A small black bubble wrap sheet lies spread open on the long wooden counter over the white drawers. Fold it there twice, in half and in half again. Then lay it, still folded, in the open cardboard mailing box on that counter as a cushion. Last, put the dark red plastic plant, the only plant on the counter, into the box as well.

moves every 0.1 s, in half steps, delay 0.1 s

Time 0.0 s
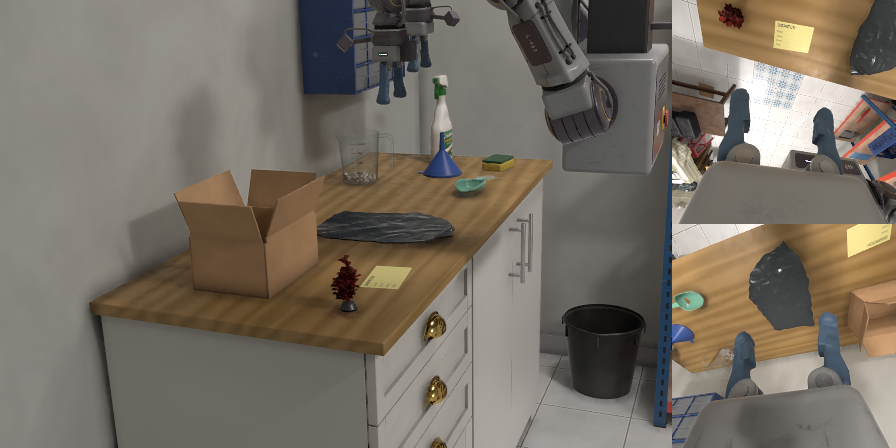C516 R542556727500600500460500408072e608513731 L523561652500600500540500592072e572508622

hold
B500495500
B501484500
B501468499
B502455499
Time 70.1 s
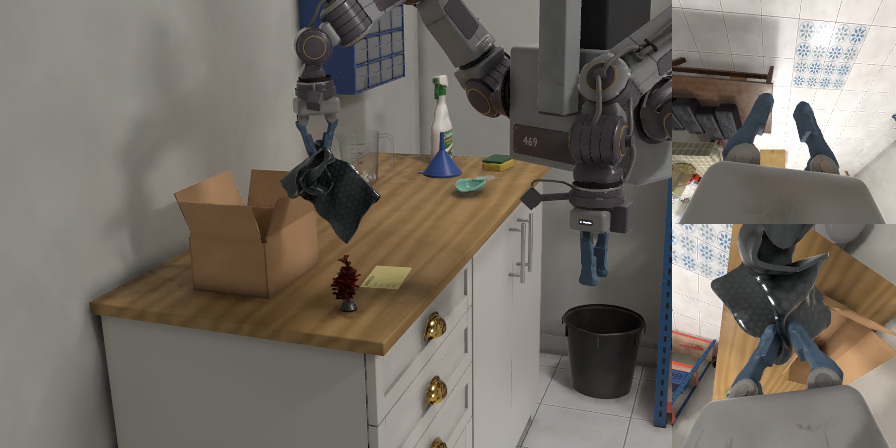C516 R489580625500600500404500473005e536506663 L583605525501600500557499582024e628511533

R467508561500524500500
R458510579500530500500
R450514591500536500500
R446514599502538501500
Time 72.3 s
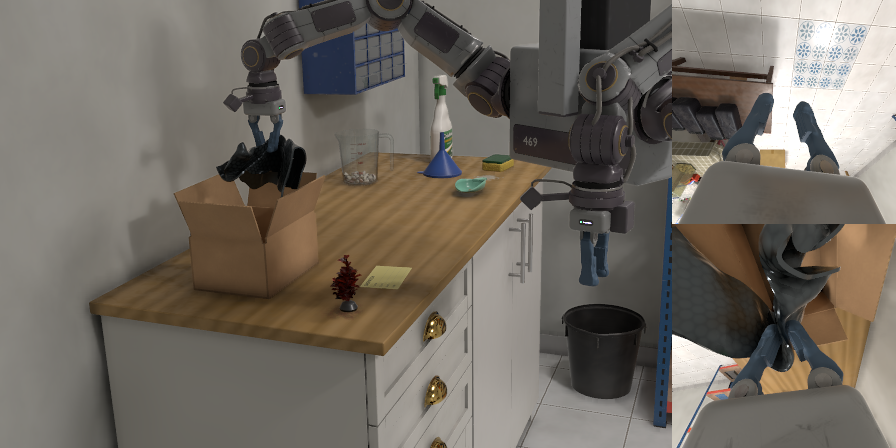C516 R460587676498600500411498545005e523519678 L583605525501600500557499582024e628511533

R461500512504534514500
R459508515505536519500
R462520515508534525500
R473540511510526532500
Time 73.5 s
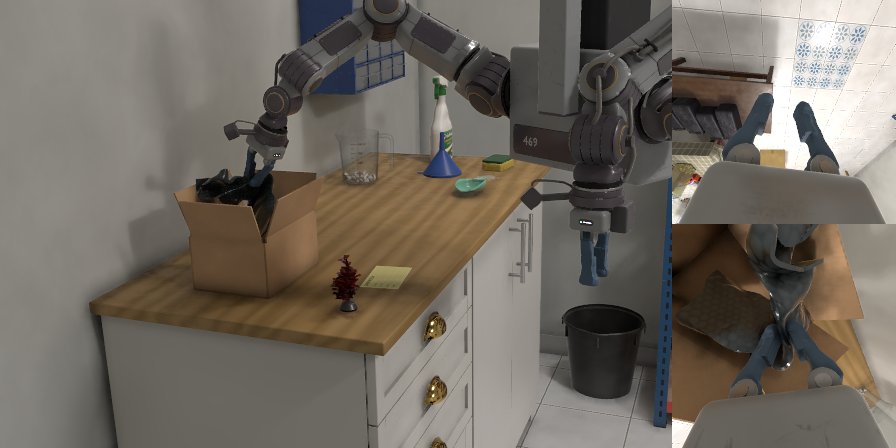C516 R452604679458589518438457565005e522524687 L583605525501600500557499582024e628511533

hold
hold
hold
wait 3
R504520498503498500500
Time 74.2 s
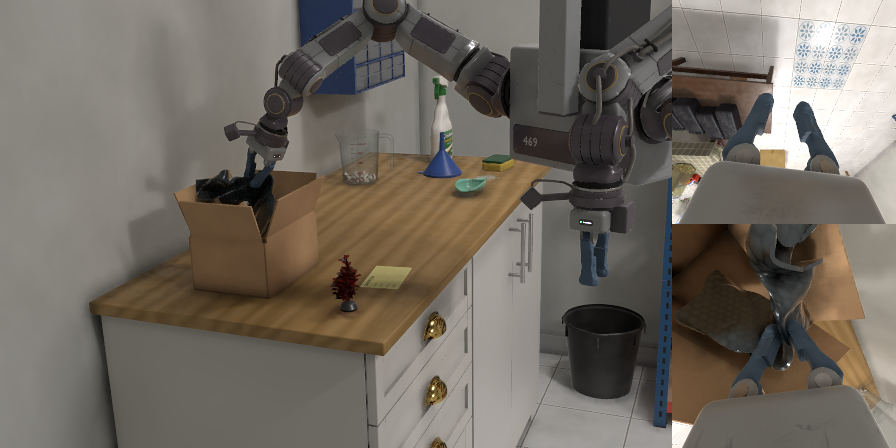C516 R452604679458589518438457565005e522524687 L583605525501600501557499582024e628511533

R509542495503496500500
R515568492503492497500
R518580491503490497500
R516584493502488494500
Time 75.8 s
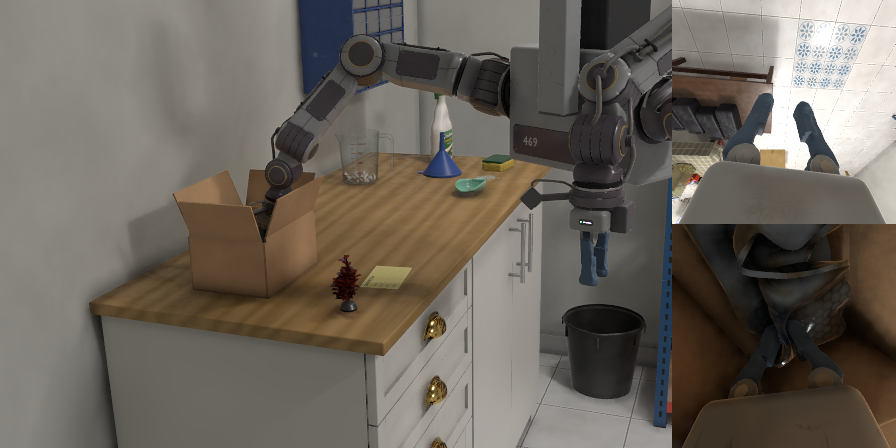C516 R460645677481598509413479546005e511546682 L583605525501600500557499582024e628511533

hold
hold
R500502500
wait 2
R500502500500500500525
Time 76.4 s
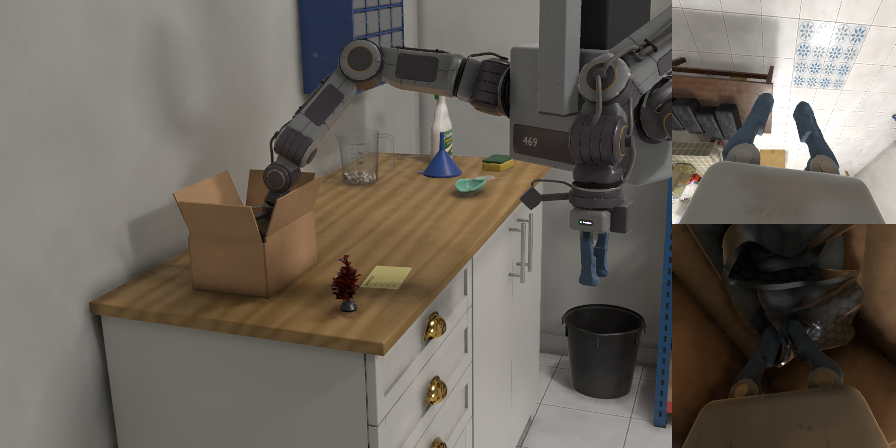C516 R460646677483598508412481544005e510547681 L583605525501600501557499582024e628511533

hold
hold
R500500500
hold
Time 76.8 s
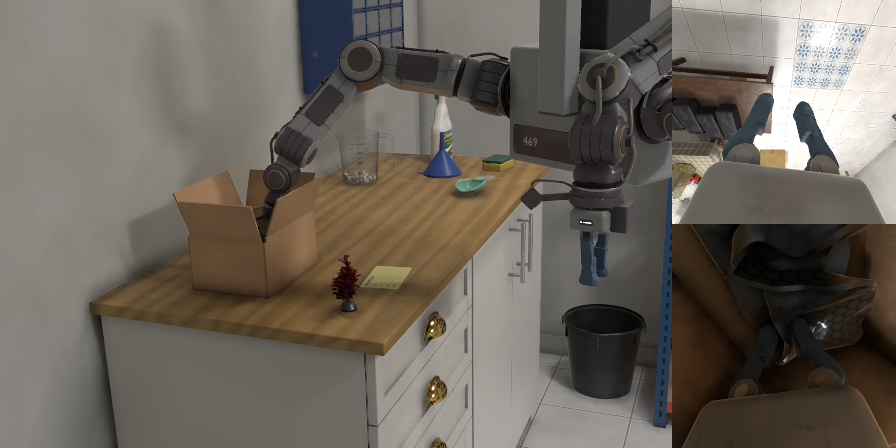C516 R460646677483598508412481544028e510547681 L583605525501600501557499582024e628511533

hold
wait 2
R500498500
R502484501
R504468501498500499504
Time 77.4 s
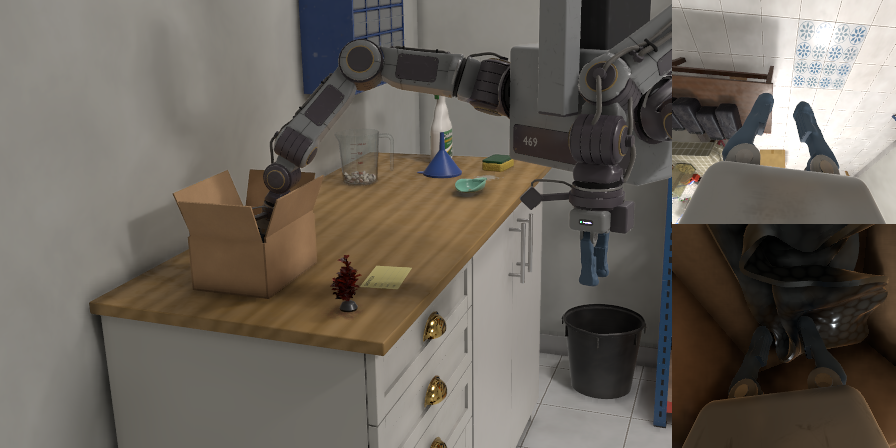C516 R460645677483598508412481544030e511547682 L583605525501600500557499582024e628511533

R504446501498500496500
R503428503498498493500
R502410504495496488500
R499398504493496484500
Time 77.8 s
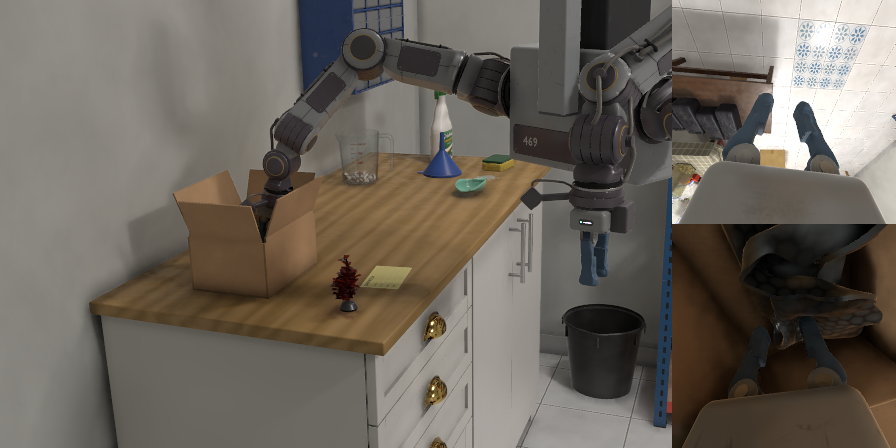C516 R461636677485599506412483544034e513539684 L583605525500600501557499582024e628511533

R498396506493496481500
R498402506494494479500
R499420504494496482500
R499438502496496486500
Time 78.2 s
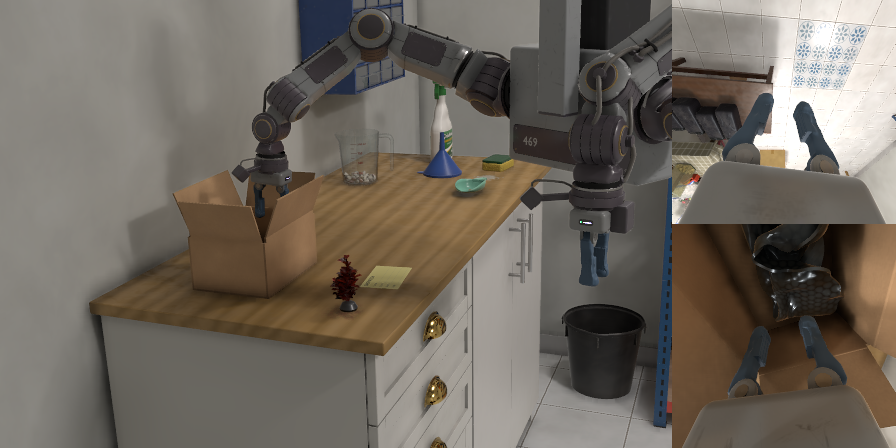C516 R461617678496600501409496541034e516531684 L583605525500600501557499582024e628511533

R500464500
R500484500
hold
hold
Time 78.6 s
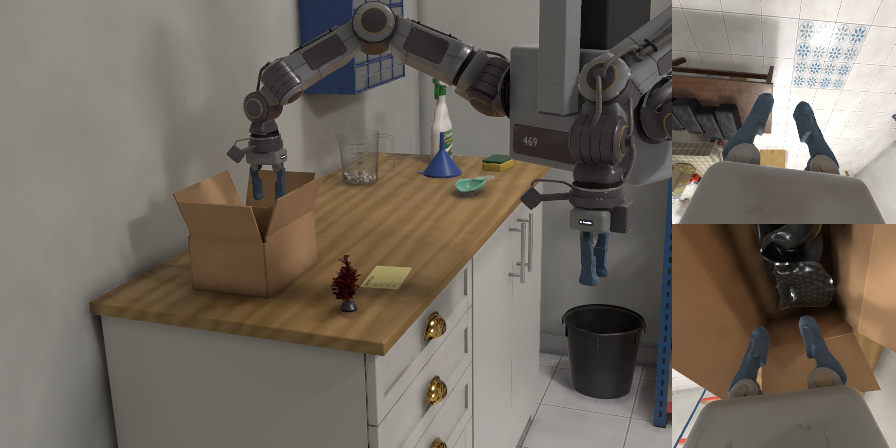C516 R460612679500600500409500541034e517530683 L583605525501600501557499582024e628511533

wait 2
R501478498500500500506
R501452496
R502416488
R508398478500500500534
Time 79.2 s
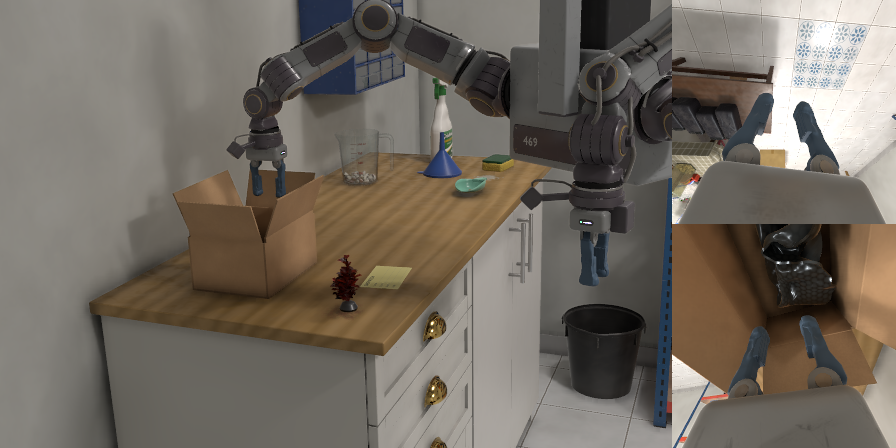C516 R461607678500600500409500540040e519526682 L583605525501600501557499582024e628511533

R524402452
R541422425
R555452403
R562478391e530462476
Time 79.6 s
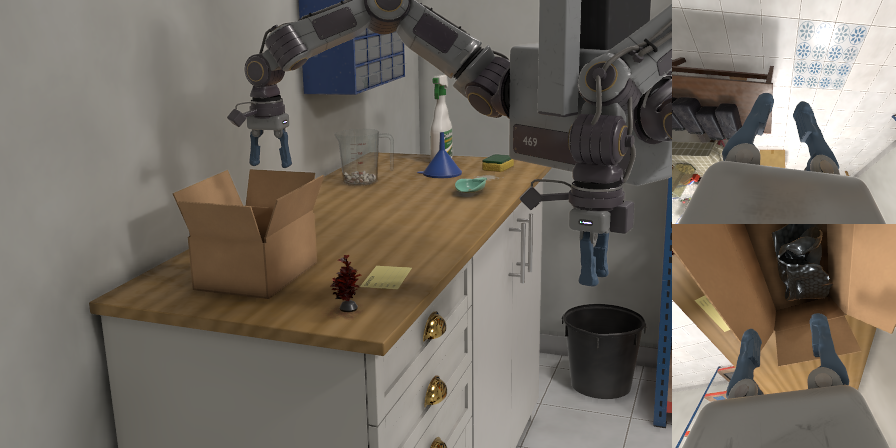C516 R465591669499600500409499540065e525517679 L583605525501600501557499582024e628511533

R565494385
R567500382
R569500380
R570502381498498499500
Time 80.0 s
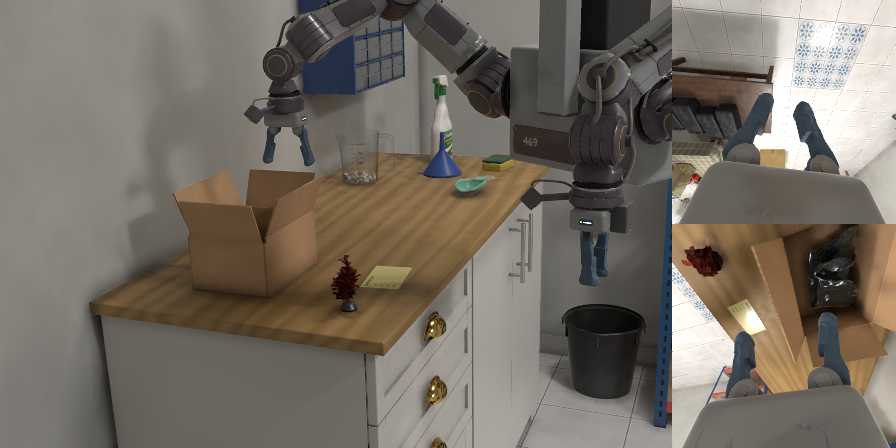C516 R476589649499600501409499541072e528513674 L583605525501600500557499582024e628511533

R568514385
R567530389
R561556402
R556580417
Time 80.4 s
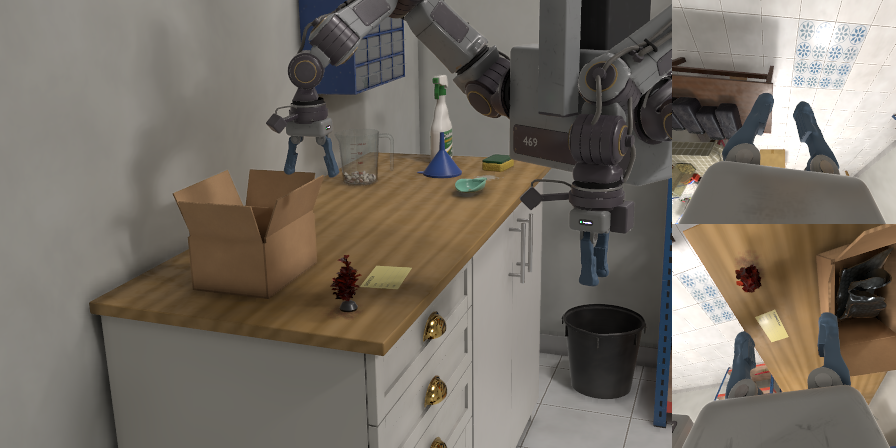C516 R488592629499600501408499540072e528513667 L583605525501600500557499582024e628511533

R547602438
R540608452
R531596466
R525576476
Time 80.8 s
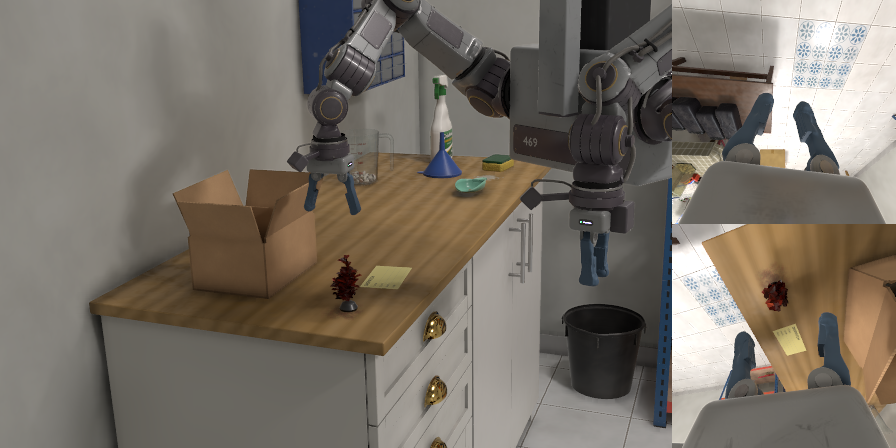C516 R495609619500600501408499540072e522521659 L583605525501600500557499582024e628511533

R514546486
hold
hold
hold
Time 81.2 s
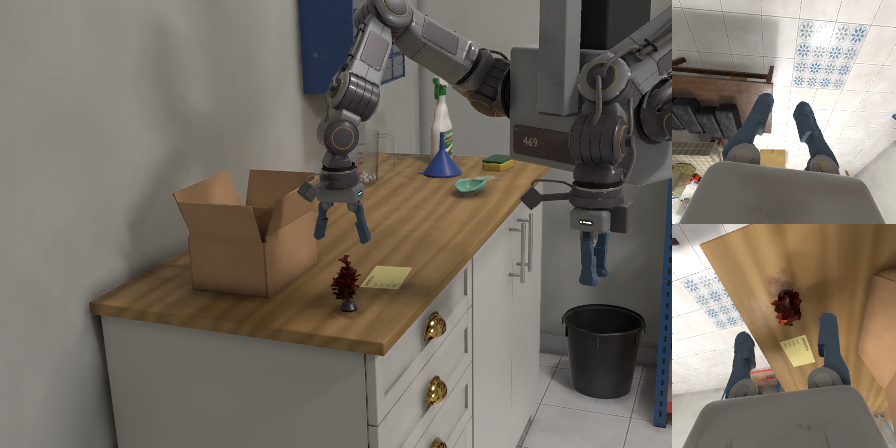C516 R498617616500600500408500540072e520524657 L583605525501600500557499582024e628511533

R502516507
R505536512
R506560515
R507572514
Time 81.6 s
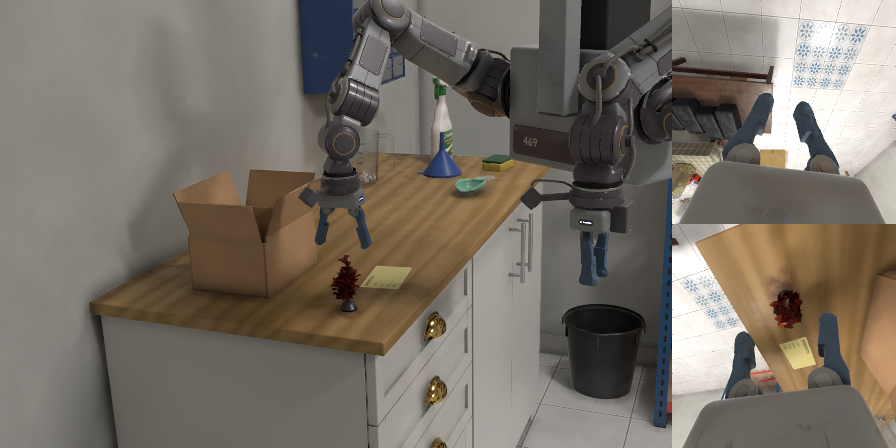C516 R499624618500600500408500540072e519526657 L583605525501600501557499582024e628511533

R504576508
R502574504
R500564503
R500552500
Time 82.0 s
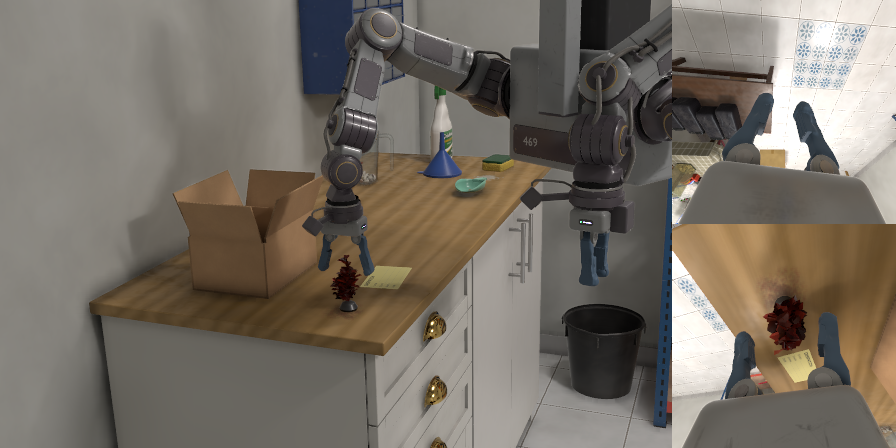C516 R499636619500600500408500540072e515535655 L583605525501600500557499582024e628511533

R500532500
R500516500
hold
R500500500500500500478
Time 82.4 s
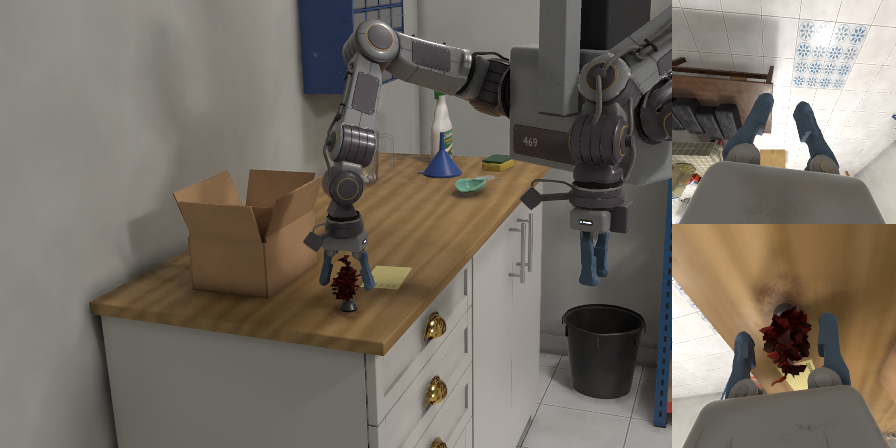C516 R499640619500600500408500540072e514538654 L583605525501600500557499582024e628511533

hold
hold
R500500500
hold
hold
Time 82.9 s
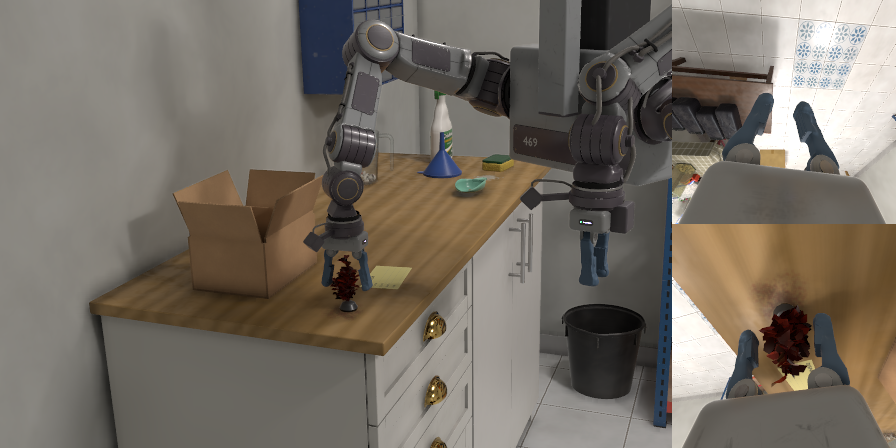C516 R499639619500600500408500540053e514537653 L583605525501600501557499582024e628511533

R500500500500500500495
hold
hold
hold
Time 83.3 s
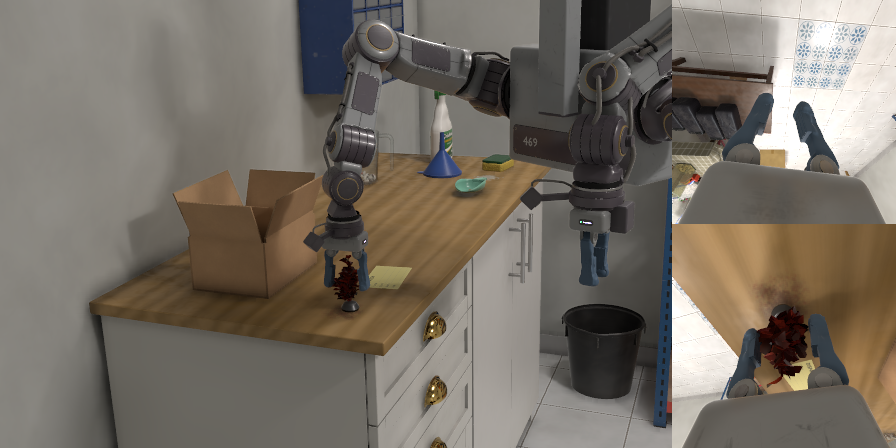C516 R499639619500600500408500540052e514537654 L583605525501600501557499582024e628511533

R496478505
R494452508
R488418514
R486394517
R485378521
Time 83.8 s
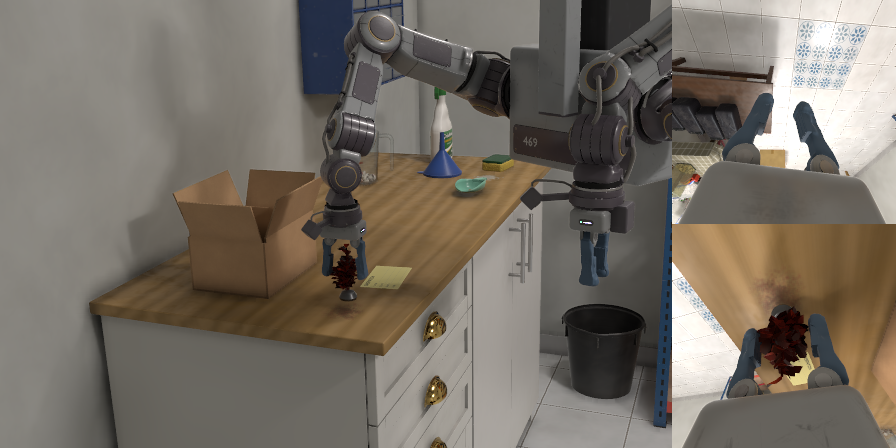C516 R497627621499600500408500540052e517529659 L583605525500600501557499582024e628511533

R484370523
R482368522501502498500
R481370523
R473374532
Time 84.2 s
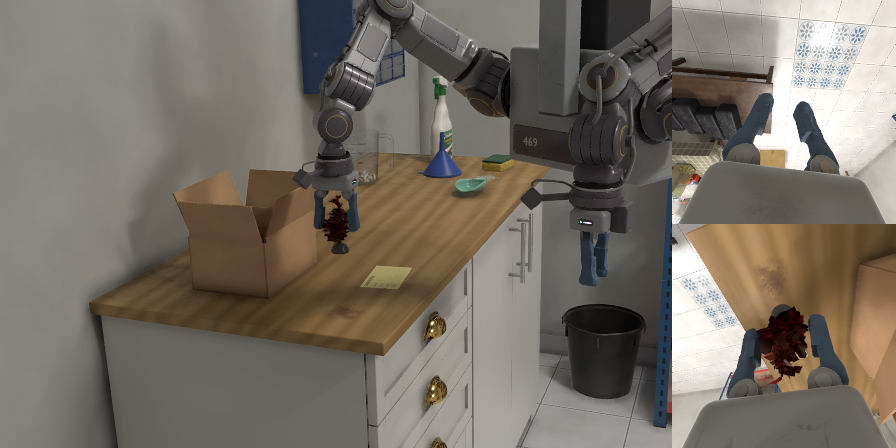C516 R495607624499600500408500540052e524517667 L583605525500600501557499582024e628511533

R464384546
R448404566
R435430581
R423458595
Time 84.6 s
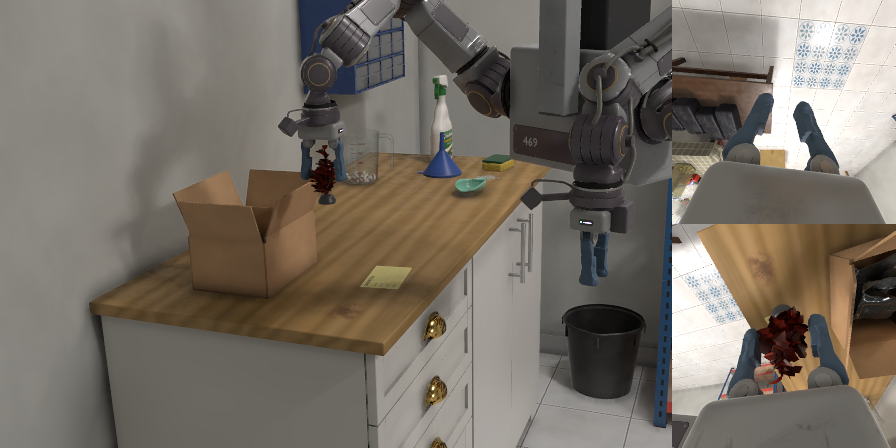C516 R488588633500600499409500541052e530511672 L583605525500600501557499582024e629511533

R420480602
R416494607
R415500609
R415502609
